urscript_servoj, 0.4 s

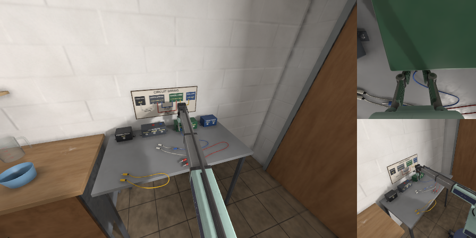R joints 10 98 200 245 0 -97 -10, 938 -154 889, 2 0 -100, 0 -100 0, 28. Torso joints 503. Base. Camera 42 144 1519, 84 -25 -49, -29 -96 0
servoj([0.1718, 1.7082, 0.200, 0.245, 0.0026, -1.6853, -0.1696])
rq_move(182)
set_torso([0.503])
set_base([0.000, 0.000, 0.0000])

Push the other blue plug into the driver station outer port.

servoj([0.1625, 1.7550, 0.176, 0.220, 0.0079, -1.7327, -0.4004])
set_base([0.000, 0.000, 0.0002])
